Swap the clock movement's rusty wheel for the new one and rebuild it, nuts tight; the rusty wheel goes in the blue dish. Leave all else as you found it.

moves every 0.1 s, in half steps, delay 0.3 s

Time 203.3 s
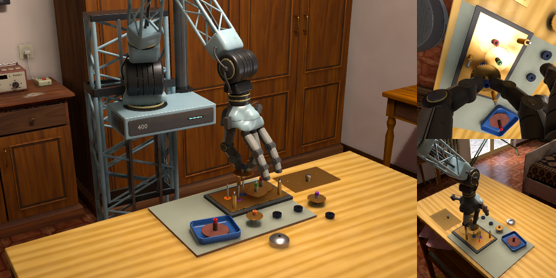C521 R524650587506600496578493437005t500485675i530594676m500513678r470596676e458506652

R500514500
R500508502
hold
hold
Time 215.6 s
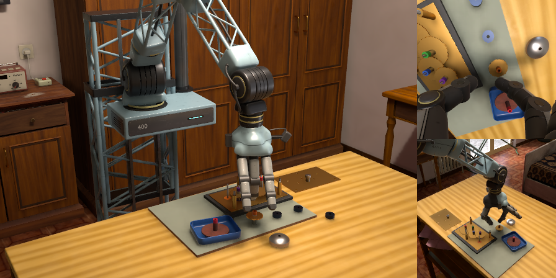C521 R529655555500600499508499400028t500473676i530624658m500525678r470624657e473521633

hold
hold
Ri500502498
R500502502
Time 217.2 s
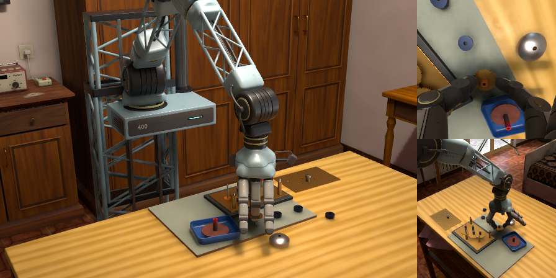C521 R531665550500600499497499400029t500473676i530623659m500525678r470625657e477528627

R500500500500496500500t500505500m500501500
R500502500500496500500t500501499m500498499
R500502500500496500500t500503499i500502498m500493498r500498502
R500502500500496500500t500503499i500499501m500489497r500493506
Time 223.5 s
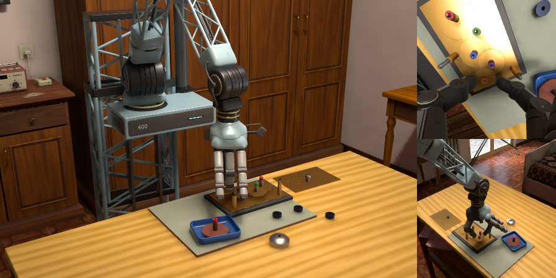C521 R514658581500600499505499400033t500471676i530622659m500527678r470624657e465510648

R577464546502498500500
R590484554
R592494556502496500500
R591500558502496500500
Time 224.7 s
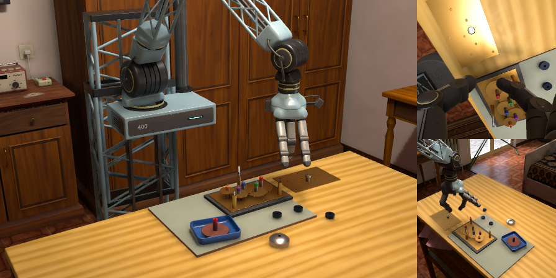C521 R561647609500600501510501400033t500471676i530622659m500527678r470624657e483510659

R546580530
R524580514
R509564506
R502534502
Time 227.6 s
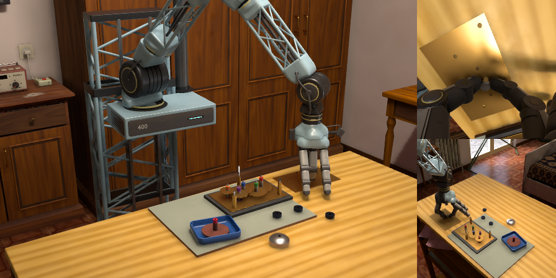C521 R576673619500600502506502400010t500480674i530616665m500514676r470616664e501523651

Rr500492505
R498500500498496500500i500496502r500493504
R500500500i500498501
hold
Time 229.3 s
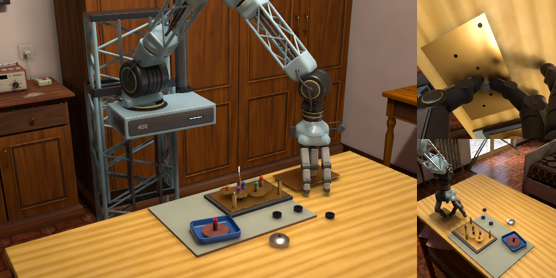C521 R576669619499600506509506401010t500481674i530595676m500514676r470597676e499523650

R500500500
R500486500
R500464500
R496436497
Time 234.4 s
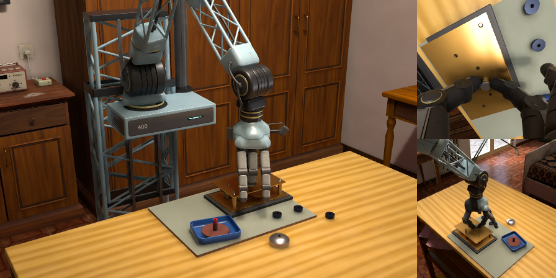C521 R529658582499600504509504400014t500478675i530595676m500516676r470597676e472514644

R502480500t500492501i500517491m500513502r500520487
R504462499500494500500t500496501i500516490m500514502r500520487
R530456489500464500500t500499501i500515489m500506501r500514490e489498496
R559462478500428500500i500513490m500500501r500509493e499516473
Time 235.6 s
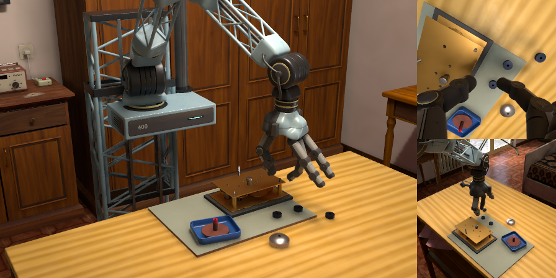C521 R552649573497600501589503455033t500471676i530624657m500527678r470622660e474523633

R578528469499402496500
R572556470499408496500
R559578478499426496500
R535580486500456498500e523568459
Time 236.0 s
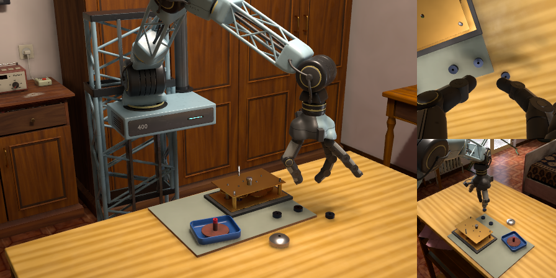C521 R569650567498600500596502527033t500471676i530624657m500527678r470624658e479535621

R515562495498482498500e512542476
R502534498
hold
hold
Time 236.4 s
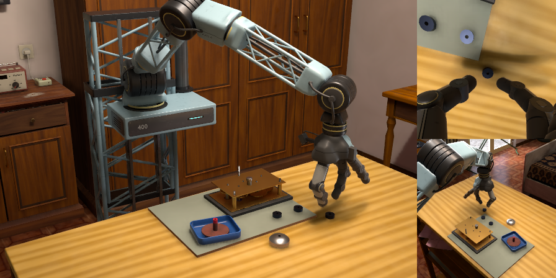C521 R581663562499600501571500571033t500471676i530624657m500527678r470625657e486551611

hold
R500512500500508500500
R502524502500512500500
R502530502502510500500
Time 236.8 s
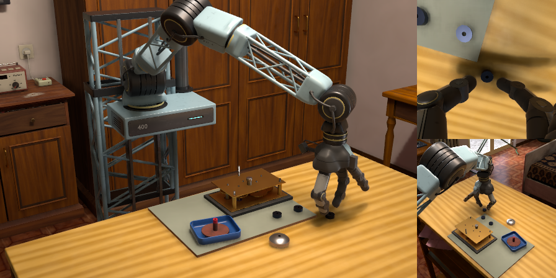C521 R582667562500600500569500572033t500471676i530624657m500527678r470625657e486553610

R502526500
R500514500
hold
hold
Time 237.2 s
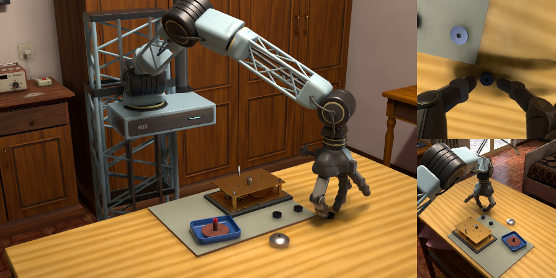C521 R582671562500600500573500568033t500471676i530624657m500527678r470625657e488555610

R500502500
hold
Rt500503500m500497500
R500502500500498500500t500504500m500496500
Rt500504500m500496500
R502502500500496500500t500504500m500496500
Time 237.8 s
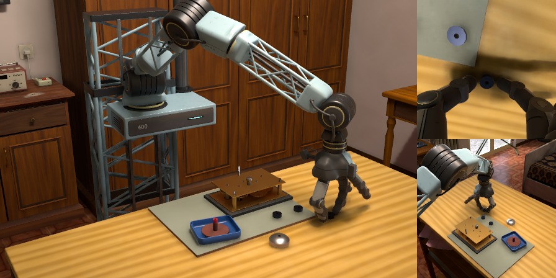C521 R582673562500600500574500568033t500471676i530624657m500527678r470625657e488556609

R502502500500496500500t500504500m500496500
R500502500500496500500t500504500m500496500
R500502502500496498500t500504500m500495500
R500502502500496498500t500501500m500501500
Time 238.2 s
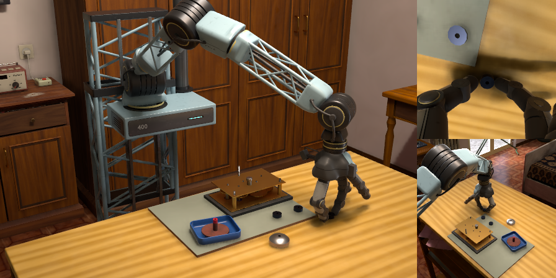C521 R582673562500600500573500569026t500474676i530624657m500523678r470625657e488556609

Rt500502499i500499501m500496498r500499501
Rt500505498i500494505m500492497r500494505
Rt500507498i500493506m500488496r500493506
Rt500507498i500492506r500492506
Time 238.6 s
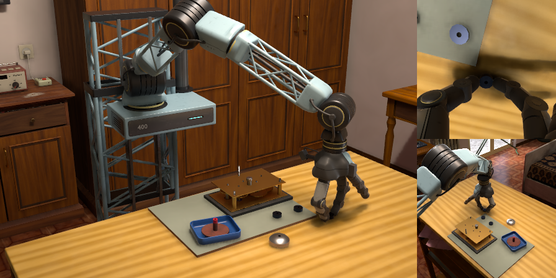C521 R582673562500600500571500571021t500476676i530624657m500521678r470625657e488555609

Rt500508498i500492506r500492506
R502500500i500492506r500492506
R502486500i500492505r500492505
R500466500i500492505r500492505
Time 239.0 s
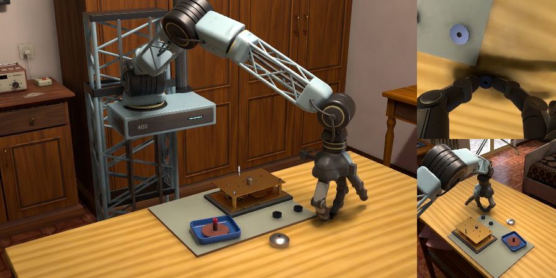C521 R582673562500600500570500571019t500477675i530618663m500519677r470618662e488555609

R498434502500496500500i500492505r500492505
R491416507500488500500i500492505r500492505
R474420520500460500500i500492504r500492505
R451438536500432500500r500493504
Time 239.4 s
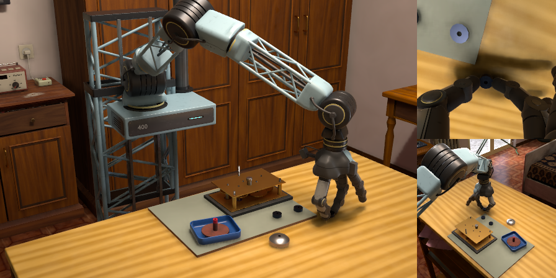C521 R582669562500600500570500571018t500477676i530607670m500519677r470607670e487553611

R439464550500410500500e421458498
R434484555500400500500i500496502e416468494
R432498555500396500500e416476492
R432500555500396500500e418480494
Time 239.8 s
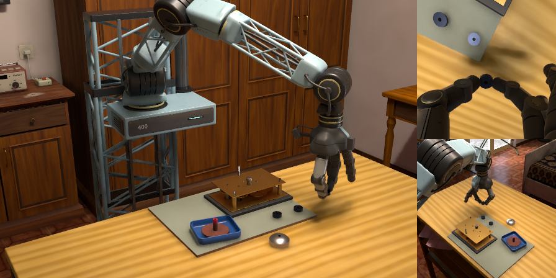C521 R577656566500600500551500586018t500477676i530598675m500519677r470599675e480545613

R431498557500398500500e419484496
R434498555500400500500e422488495
R441500547500414500500
R455498537502432500500
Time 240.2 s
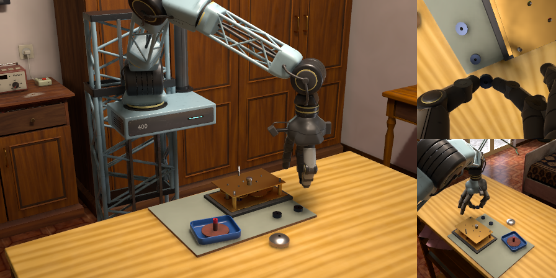C521 R564654576500600499483501598018t500477676i530595676m500519677r470597676e463539612

R474500522502460500500
hold
hold
hold
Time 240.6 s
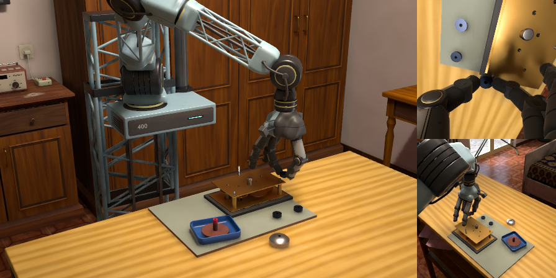C521 R552654586500600499430501571018t500477676i530594677m500519677r470597676e449536612

R498506502
R496512501
R498514502
R500514500
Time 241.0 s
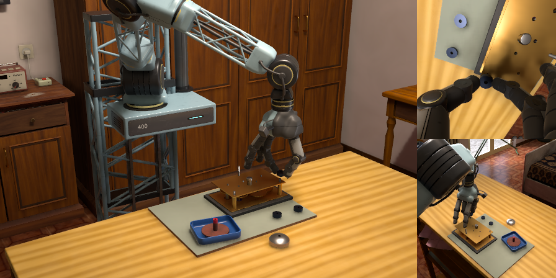C521 R551654587500600500425500566018t500477676i530594677m500519677r470597676e448537611

R500512502
R500512500
hold
hold
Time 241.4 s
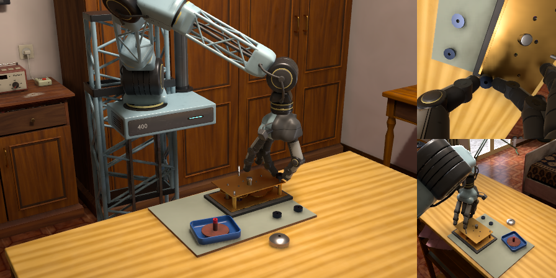C521 R550656587500600500425500566018t500477676i530594677m500519677r470597676e448537611

R498502500
hold
hold
R500500498500538502500
R500500498502576502500t500508497m500489496r500499500
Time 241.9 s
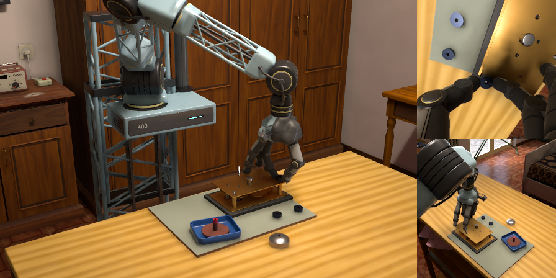C521 R550658587500600500425500566018t500478676i530594677m500519677r470597676e448538610

R500498498502600502500
R498500498502602500500r500499500e527468533
R498500500500604500500m500488496r500498500
R500500500500604502500
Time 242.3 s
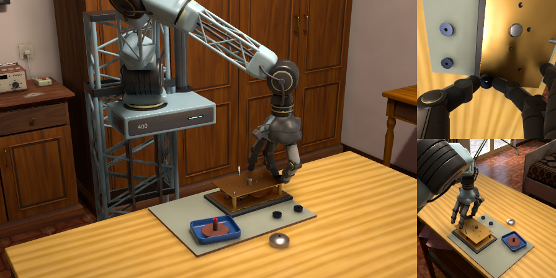C521 R551657587500600500450500587018t500478675i530594677m500520678r470596676e451535613

R500498500502604502500
R500500500502604500500
R498500500502602500500e529478533
R500500500500602502500
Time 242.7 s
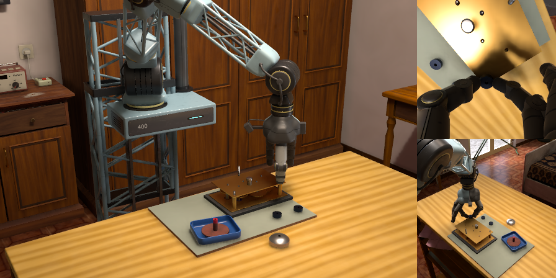C521 R551657587500600500520500598018t500478675i530594677m500520678r470594676e457528620

R500500500502602502500
R500498502500602502500
R500500502500602500500e529484529
R500500500500602500500
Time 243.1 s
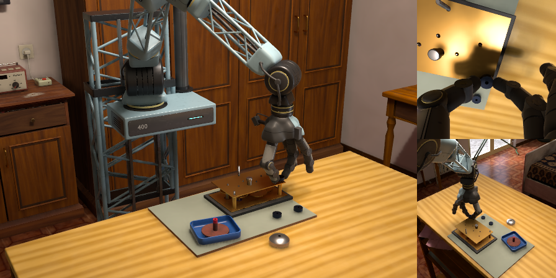C521 R551657587500600500584500554018t500479675i530594677m500520678r470594676e465522629

R500500500502604500500
R502500502502604500500
R502500502500602502500
R500500502500602502500
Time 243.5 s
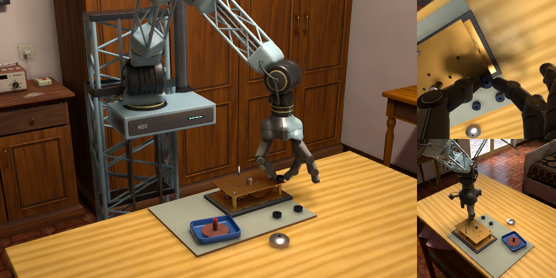C521 R550657587500600500599500485018t500478675i530594677m500520678r470594676e471519636

R502502500500602500500
R500500500500602500500
R500500500500602500500e526496525
R502500500500602500500
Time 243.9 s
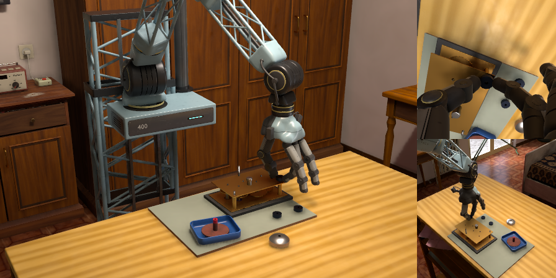C521 R551657587500600500571500430018t500478675i530594677m500520678r470594676e477518641

R502500500500602500500
R502500502500602500500
R502502500500604500500
R502500500500604500500
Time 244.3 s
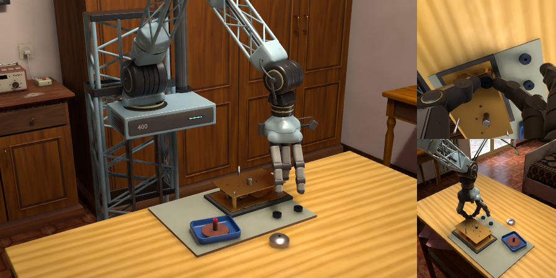C521 R551657587500600500508500400018t500478675i530594677m500520678r470594676e482516646

R502500500500582500500
R502500500500542500500
R500500500500512500500
hold
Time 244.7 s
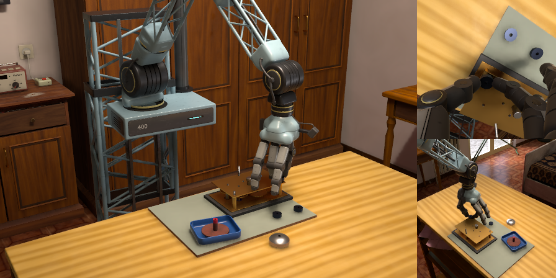C521 R551657587500600500436500423018t500478675i530594677m500520678r470594676e489516653

hold
Rt500505498m500491497
R502500500500496500500t500502499m500497499
Rt500499500m500501500
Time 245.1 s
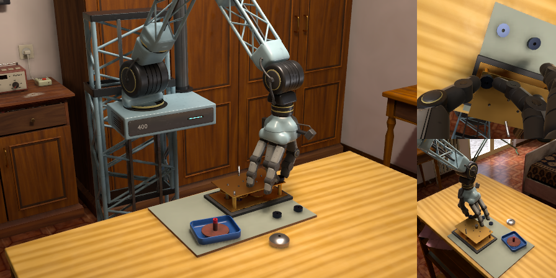C521 R551657587500600500432500427018t500478675i530594677m500520678r470594676e490516654

R500500500500490500500
R500500500500458500500t500499500
R498498500500422500500t500498500m500500499
R498498498500402500500t500497500i500504498m500502500r500504498
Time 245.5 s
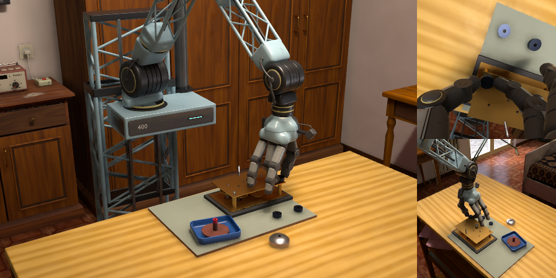C521 R551657588500600500434500425021t500478675i530594677m500522678r470594676e490516653

R500498500500398500500t500497500m500502500e465502468
R500500500500398500500m500502500
R498500500500398498500i500509495r500509496
R498500500500398498500i500516491r500514493
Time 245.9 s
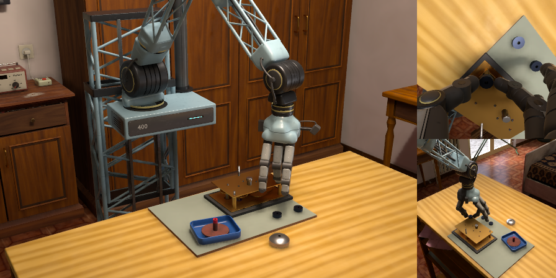C521 R551656587500600500480500402024t500475675i530596676m500523678r470596675e486516650

R500500500500398500500i500516490r500520488
R500500500500400500500t500499500i500516489r500517488
R500500500500400500500i500512491r500513490
R498500500500400498500i500509493
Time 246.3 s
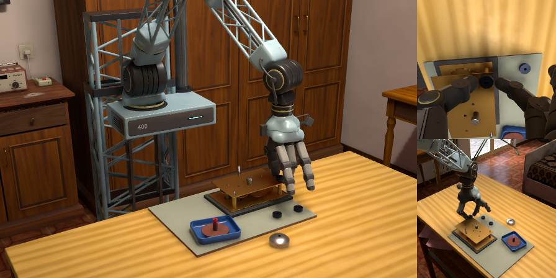C521 R551657587500600500557500418027t500474675i530611668m500524678r470611668e478517643

R500500500500398498500i500505496r500504497
R500500500500398500500r500502498
R500500500498398500500i500501499
R500500500498400500500
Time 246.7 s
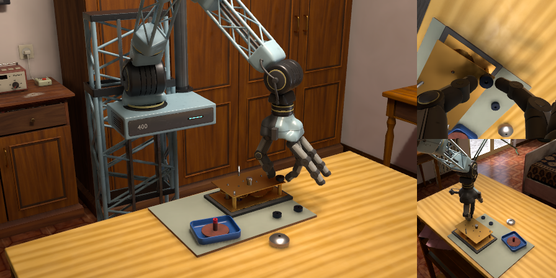C521 R551657587500600500594500465028t500473675i530623658m500524678r470623658e474518639

R498500500500400498500
R500500500500398498500e462522461
R500498500500398500500
R500500502498398500500
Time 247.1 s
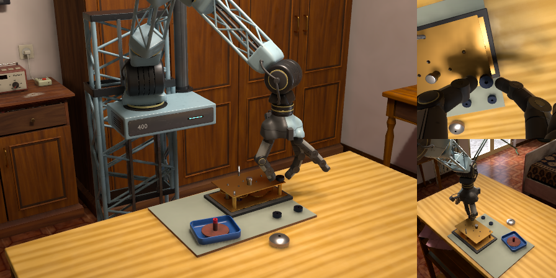C521 R551657587500600500590500543028t500473675i530624657m500525678r470624657e467521631

R500500500498400500500
R498500500500400498500
R500498498500400498500
R500500500500398500500e464534459
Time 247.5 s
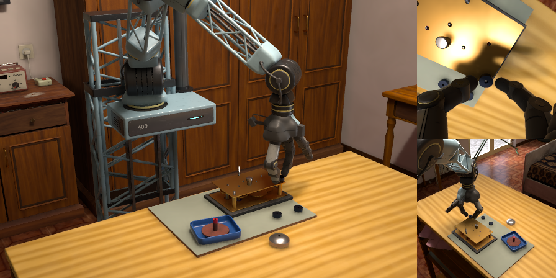C521 R551657587500600500548500588028t500473675i530624657m500525678r470624657e461525626

R500500500498398500500
R500502500498398500500
R500500500498400498500
R500500502500424498500
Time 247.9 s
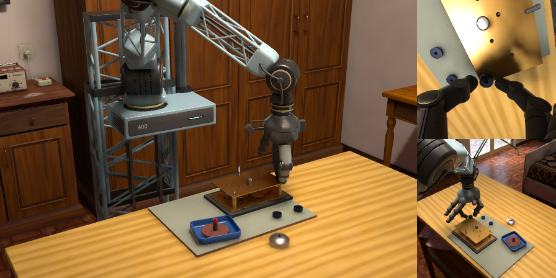C521 R550657587500600500479500598028t500473675i530624657m500525678r470624657e455530618

R500500500500462500500
R500500500
hold
hold
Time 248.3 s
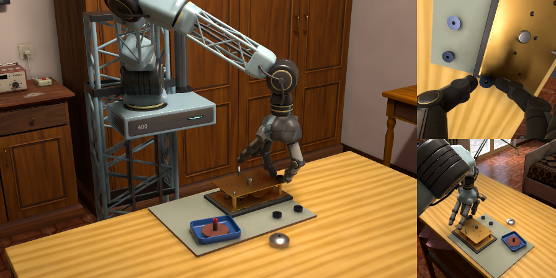C521 R550657587500600500427500568028t500473675i530624657m500525678r470624657e448537611

R500502500t500501500m500499500
R500502500500502500500t500504500m500496500
R500502500500504500500
Rt500504500m500496500
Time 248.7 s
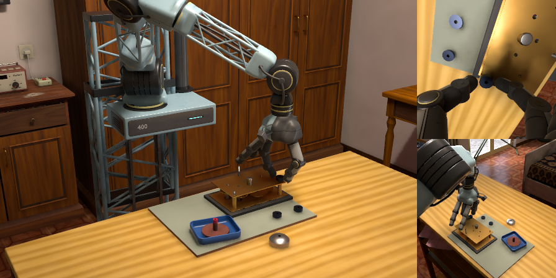C521 R550657587500600500427500568028t500473675i530624657m500525678r470624657e449537611

R500500500500504500500t500504500m500496500
R500500500500510500500t500499500m500500501
R500500500500542500500t500502499i500499501m500495498r500499501
R500500500502576500500t500505498i500495504m500490496r500495504e518476523
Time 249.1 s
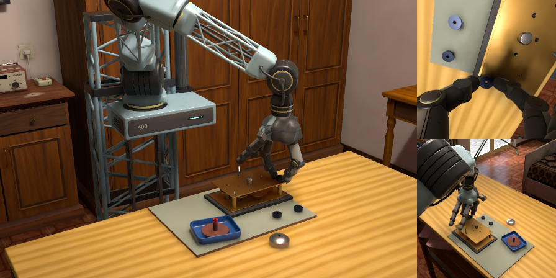C521 R550657587500600500428500569021t500477675i530624657m500521678r470624657e449537611

R500500500502598500500t500508498i500493506m500487495r500493506
R500500500502602500500i500493506r500492506
R500498500500602502500t500507498i500492506m500487496r500492506
R500500500502602502500i500492506r500492506
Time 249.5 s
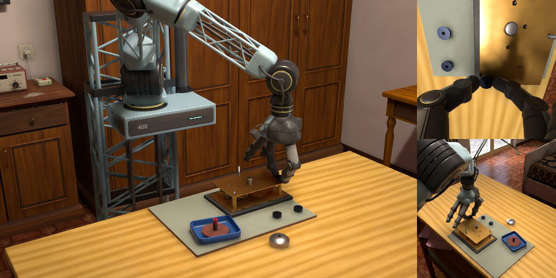C521 R550657587500600500457500590020t500477675i530622660m500520678r470622659e451535614

R500500500502602500500i500492506r500492505e529474531
R500500500502602500500i500492505r500492505
R500500500500600502500r500492505
R500500500500600502500i500497502m500487495r500492505
